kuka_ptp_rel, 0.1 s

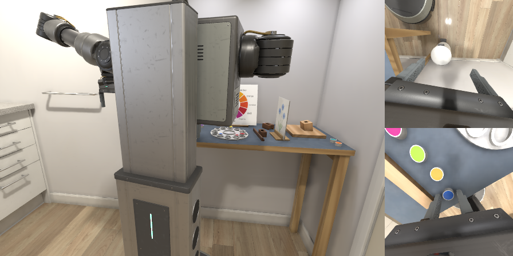R joints 94 -13 -111 101 -67 0 35, 376 61 844, 0 0 -100, -21 -98 0, 38. L joints -13 111 2 122 -69 12 127, 343 533 974, 0 0 -100, 0 100 0, 110. Torso joints 720. Base. Camera -554 -239 1170, 91 30 -28, 32 -95 0

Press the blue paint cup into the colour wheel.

R: PTP_REL {A1 0.32, A2 0.09, A3 0.54, A4 0.24, A5 -0.43, A6 0.31, A7 0.16}
L: PTP_REL {A1 0.64, A2 0.24, A3 -0.06, A4 -0.02, A5 -0.33, A6 0.56, A7 -0.05}
SET_torso({t1 -4.1})
